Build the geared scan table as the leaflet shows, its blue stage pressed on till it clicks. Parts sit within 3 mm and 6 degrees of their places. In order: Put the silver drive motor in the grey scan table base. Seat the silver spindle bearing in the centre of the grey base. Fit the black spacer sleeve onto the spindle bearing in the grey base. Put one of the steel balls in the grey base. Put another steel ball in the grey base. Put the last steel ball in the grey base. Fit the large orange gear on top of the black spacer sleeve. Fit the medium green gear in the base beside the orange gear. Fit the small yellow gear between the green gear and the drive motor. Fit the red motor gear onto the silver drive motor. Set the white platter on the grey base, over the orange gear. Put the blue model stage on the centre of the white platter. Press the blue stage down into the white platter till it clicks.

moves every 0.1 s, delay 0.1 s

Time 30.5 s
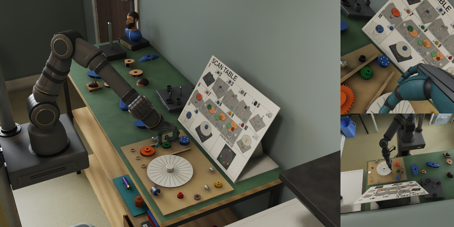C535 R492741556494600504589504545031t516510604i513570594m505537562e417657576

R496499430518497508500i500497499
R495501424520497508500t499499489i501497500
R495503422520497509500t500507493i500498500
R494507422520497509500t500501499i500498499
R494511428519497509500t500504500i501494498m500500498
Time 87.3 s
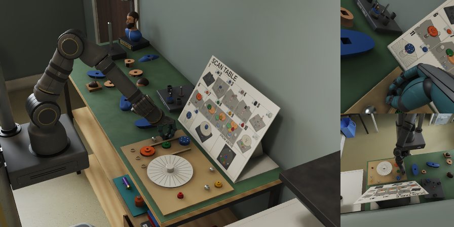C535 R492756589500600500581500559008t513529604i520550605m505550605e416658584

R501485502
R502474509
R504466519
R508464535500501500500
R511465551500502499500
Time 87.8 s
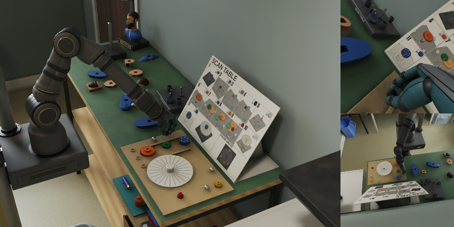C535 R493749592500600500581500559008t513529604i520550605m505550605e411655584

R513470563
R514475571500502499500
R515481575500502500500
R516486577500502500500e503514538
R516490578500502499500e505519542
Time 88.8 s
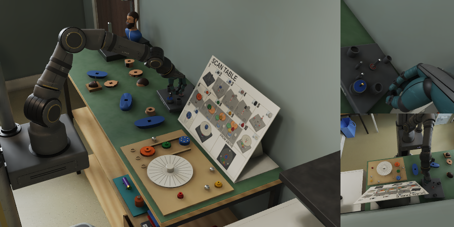C535 R503737643501600499583500555008t513529605i520550605m505550605e411665606

R510506550
R507508536
R504507521
R502504510t499508498i500497500m500494498
hold
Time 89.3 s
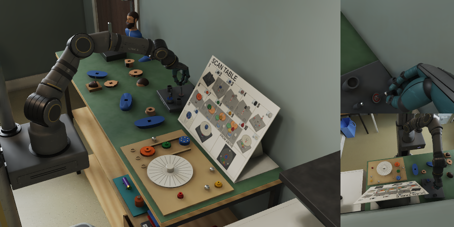C535 R507739662501600499584500554008t513529604i520549605m505550605e415676616

Ri499496499
Rt499509497
hold
hold
hold
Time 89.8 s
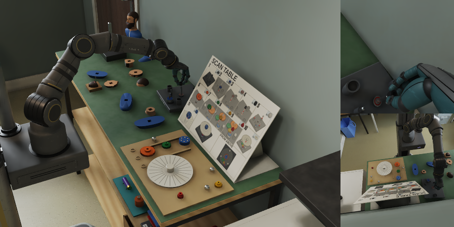C535 R507739663502600499584499554008t513529604i520549605m505550605e415676616

hold
R501499498
hold
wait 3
R501502500501500499500
R501504500502500498500
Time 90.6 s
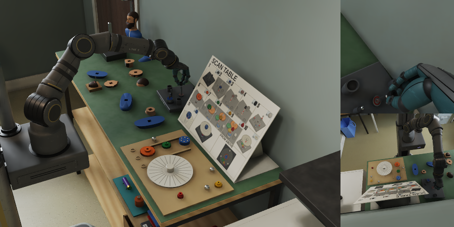C535 R507739663502600499584499554008t513529604i520549605m505550605e415676616

R501506501
R501506500
R501505500500495499500
R501504499500489500500
R501503499500483500500
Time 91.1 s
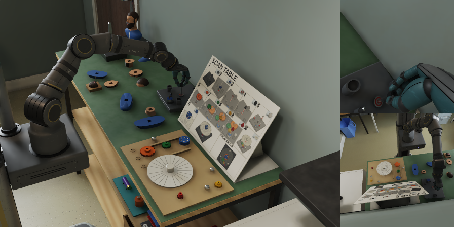C535 R507742663504600501582497557008t513529604i520549605m505550605e416676615

R500502499500481500500
R500502499500480500500
R500501499501480500500
R500501499501480500500i500497499m500493497e514503490
R500502499501481500500
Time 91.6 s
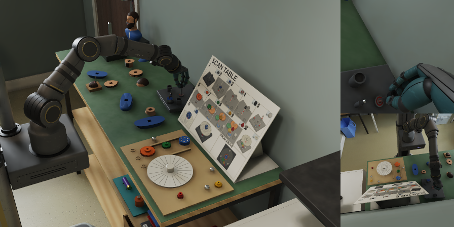C535 R507742663503600502567497574008t513529604i520549605m505550605e421675611

R500501499500486500500
hold
hold
hold
hold
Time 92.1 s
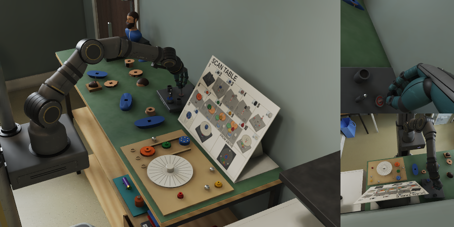C535 R507743663503600502555497583008t513529604i520549605m505550605e424676609

Ri499497499m500492496
Rt500510497
R500501500
hold
Rt500511497
hold
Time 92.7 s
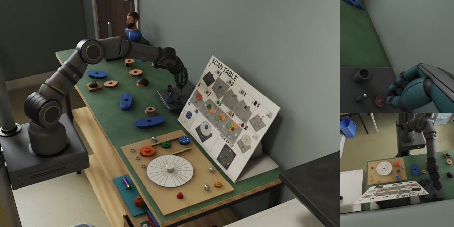C535 R507743663503600502555497583008t513528604i520549605m505549605e424677609

Rm500492496
Rt500512496i499496498
hold
hold
R500503499t500513496m500491496
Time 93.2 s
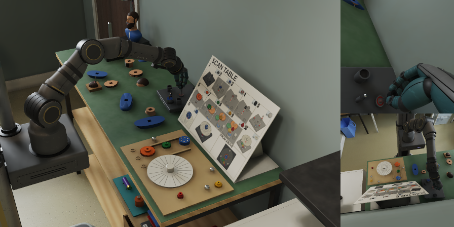C535 R507743663503600502555497583008t513529605i520548605m505550605e424677609

R500507499
R499511499
R499514500
R499516500
R500517500
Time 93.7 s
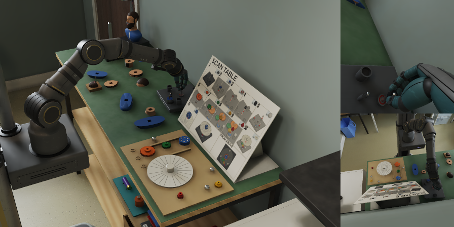C535 R507746663503600502555497583008t513529605i520549605m505550605e425677609

R500516499
R500514499
hold
hold
hold
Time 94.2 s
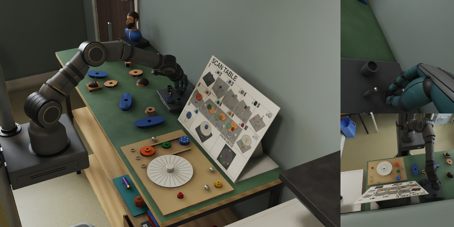C535 R507752663503600502555497583008t512529605i520549604m505550605e426679609

hold
Rt501510497i499497499m500492496
Rt500503499i500499500m500497499
Rt500499500i500501500m500501500
Rt500499500i500501500
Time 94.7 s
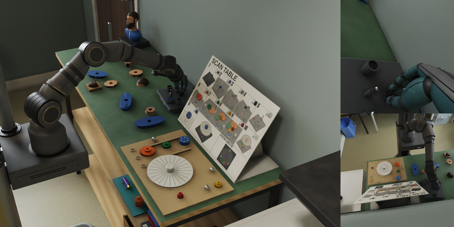C535 R507752663503600502555497583010t512528605i520549605m506551606e426679609

R500500500t500498500i500502500m500502500
R500500500t500498500i500502500m500502500
Rt500494500i500506500m500506500
Rt500494500i500507501m500507500
Rm500505500
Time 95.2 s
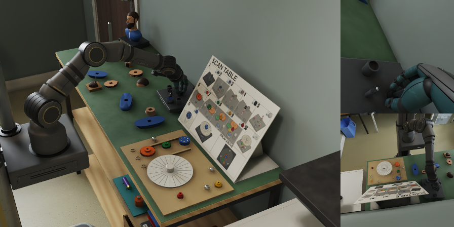C535 R507752663503600502555497583021t512522605i520555605m506557606e426679609

Rt501498500i500503500
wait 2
R500498499
R500492499
R500484499
R500472498
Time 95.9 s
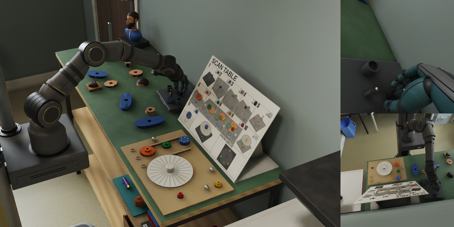C535 R507750663503600502555497583026t513520605i520558605m506559606e426678609

R498464494
R492466476
R485474456
R479485439500500501500
R476493431m500499500
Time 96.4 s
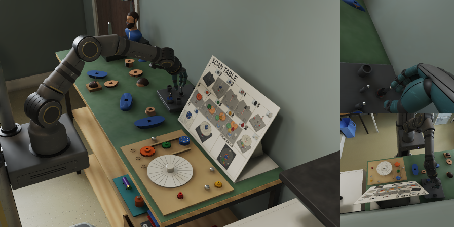C535 R504739653503600502556496583026t513520605i520558605m506559606e421669603

R474498428
R474500427499500501500
R474500426
R474500426498500502500e478480470
R474500426e479483472
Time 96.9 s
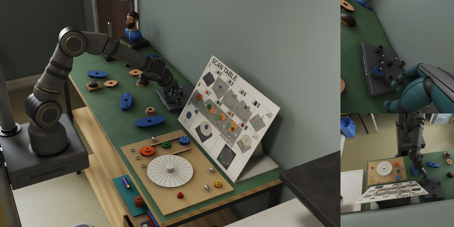C535 R494739626502600502556497583025t513520605i520558605m506558606e413657589

R474501426e480486474
R474502426
R475504427499500502500
R477507434
R480510443
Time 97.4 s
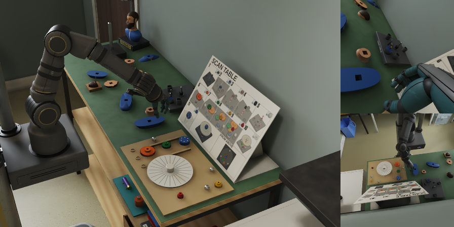C535 R485740598501600501556499583025t513520605i520558605m506558606e406653579

R484513456
R489515469
R494512482
hold
hold
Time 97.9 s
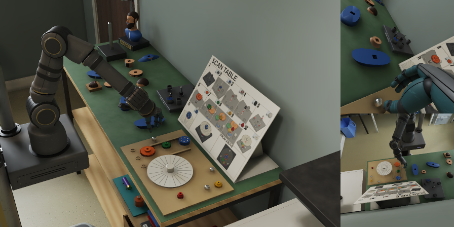C535 R481744586500600501556499583025t513520605i520558605m506558606e406653577

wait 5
R501500501
hold
hold
R501507500
R501514500
R500524499
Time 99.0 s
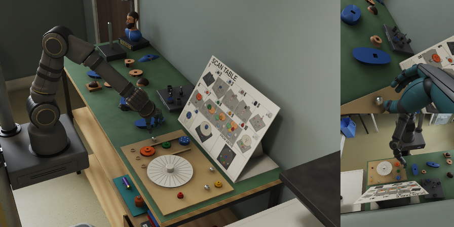C535 R481745586500600500556500583025t513520605i520558605m506558606e407653577

R500529499
R500528499
R501522500
R501514500
R500507500
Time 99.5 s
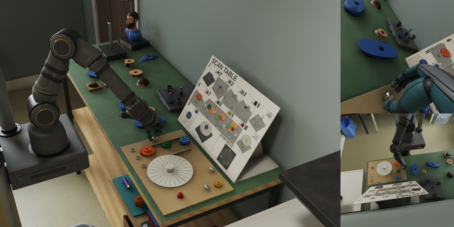C535 R481755586500600500556500583025t513520605i520558605m506558606e413656579

hold
hold
hold
Rt500504500i500498500m500496500
Rt500506500i500496500m500494500
Rm500494500
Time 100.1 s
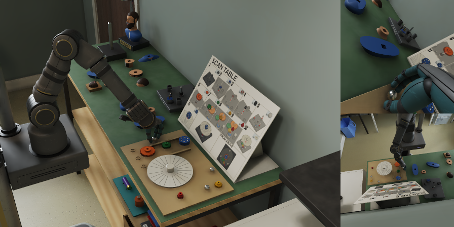C535 R481756586500600500556500583022t513522605i520557605m506556606e414656579

Rt500505499i500496500m500494499
Rt500505499i500496500m500494499
Rt499500500i500496500m500499500
Ri500495500
Rt500501500i499500500m500498499
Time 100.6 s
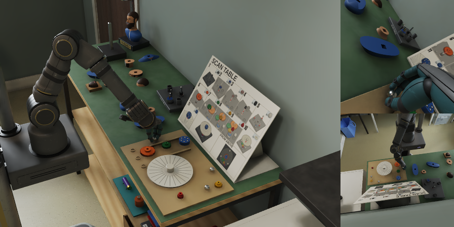C535 R481756586500600500556500583014t513525605i520552605m506551606e414656579

Rt501506498i499499499m500496498
Rt501510497i499498499m499495498
hold
hold
R501493500i500496499m500495498
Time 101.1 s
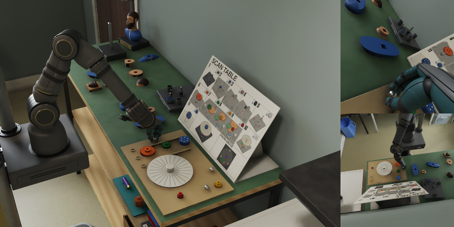C535 R481756586500600500556500583012t513527604i520552605m505551605e414656579

R501486501500501500500
R502477508500505500500
R503472518500511500500
R506470534500517500500
R508472547500522500500
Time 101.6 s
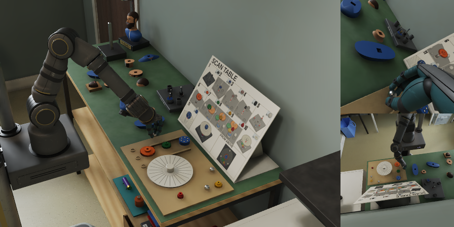C535 R481749589500600500561500580011t513527604i520551605m505551605e407653578

R510476558500524500500
R511482564500526500500
R512487567500526500500
R512491569501527500500t500509498i499496499m500494498
R513494570501527499500t500510497i499495498e497509546
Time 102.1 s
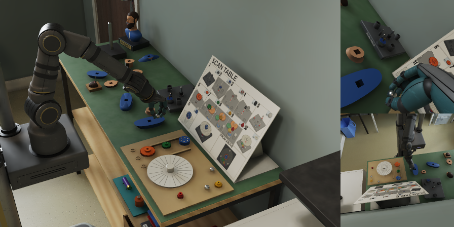C535 R485742610499600499582502557011t513527604i520551605m505551605e401652583

R513496571501527499500
R513497571501527499500
R512497572501527499500
R512497571501527498500
R511497571500527498500
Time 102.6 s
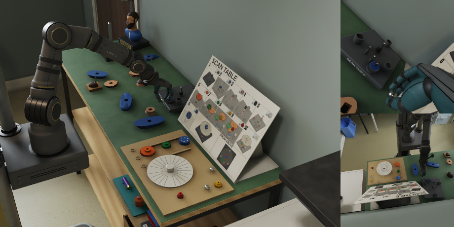C535 R489741637498600500597502525011t513527604i520551605m505550606e398661608

R511498571500527498500
R510499569500526499500
R510502564501524499500
R508505556501521500500
R507508543501517500500
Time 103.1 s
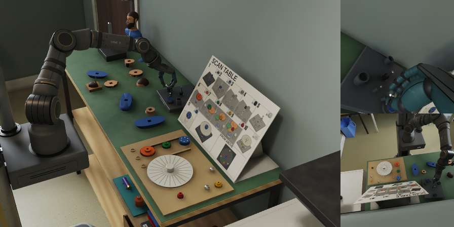C535 R494740663500600500600500491011t513527604i520551605m505550606e399683628

R505509531500513500500
R503507518
hold
R501501503501502500500
hold
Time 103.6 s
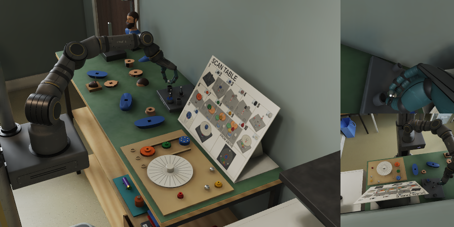C535 R495743673500600499597500477011t513527604i520551605m505550606e405692631

hold
hold
R500505498
R500510498
R500513498
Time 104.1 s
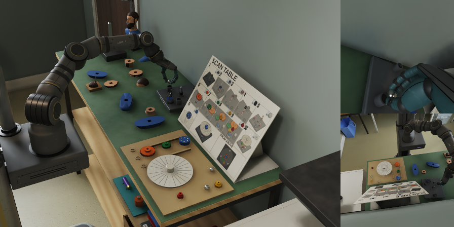C535 R495744673500600500597500476011t513527604i520551605m505550606e405692631

R501512499
R501509499
R501507499
hold
hold
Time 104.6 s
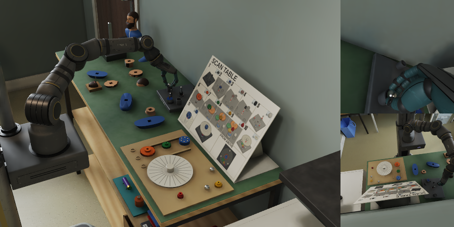C535 R495748673500600500597500476011t513527604i520551605m505550605e405694631

hold
Rt500505498i499498499m500497499
R500502499500500500500t500501500i500501500m500500501
Rt500499500m500501500
Rt500499500i500502500m500502500
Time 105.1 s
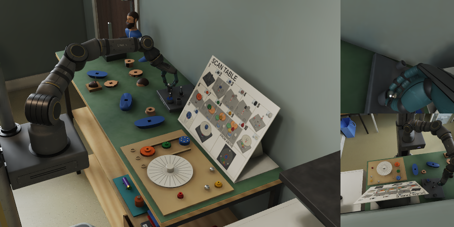C535 R495748673500600500597500476013t513525605i520552605m505550605e405694631

Rt500499500i500502500m500503500
Rt500498500i500503500m500504501
Rt500495500i500505500m500510501
Rt500496500m500511502
Rt500498500i500503501m500512502
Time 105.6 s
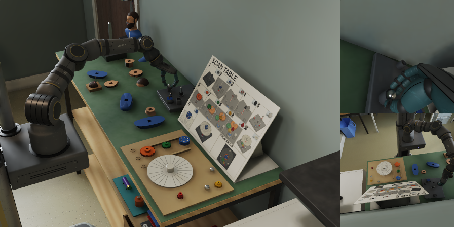C535 R495748673500600500597500476021t513521605i520556605m505553604e405694631

Rm500505501
R500495499m500499500
R500488499m500497500
R501481492500501500500
R502477479500503500500
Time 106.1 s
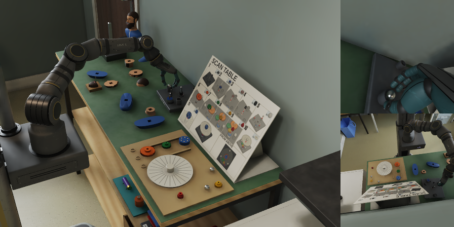C535 R495746673500600500597500476026t513520605i520558606m505560606e405693631

R503478461500506500500
R503482444500509500500e482475494
R504488432500510500500e482475493
R505493425500511500500
R506496422500511500500
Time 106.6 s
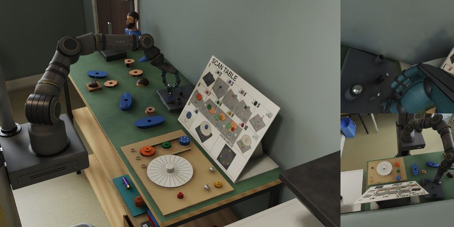C535 R496740654500600500594500467026t513520605i520558606m505559606e399684629

R507499421500511501500
R509500420499511501500
R511500421499511501500
R514500421499512500500
R516500422500512500500
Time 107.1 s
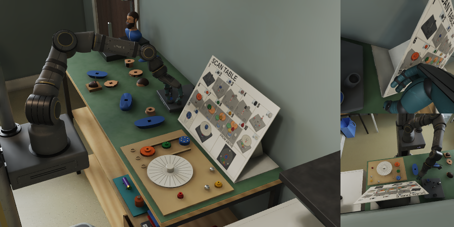C535 R500739624500600500588500453026t513520605i520558606m505559606e400676623

R518500422500512500500
R519500423500511500500e525495486
R522500423500511500500
R524500424500511500500
R527499425500511500500
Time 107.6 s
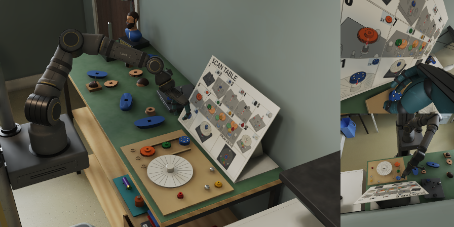C535 R507740598500600501581501442026t513520605i520558606m505559606e407674619

R529499426499511500500
R531500427499511500500
R533500428499512499500
R534501429500512499500
R535501429500511499500
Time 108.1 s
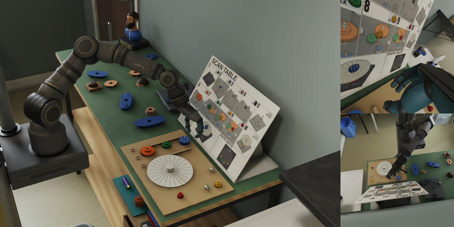C535 R520739567500600500570500429026t513520605i520558606m505559606e426677608

R534504433500511500500
R531507439500509500500
R526511451500508500500
R519513463500506499500
R512513477500504499500
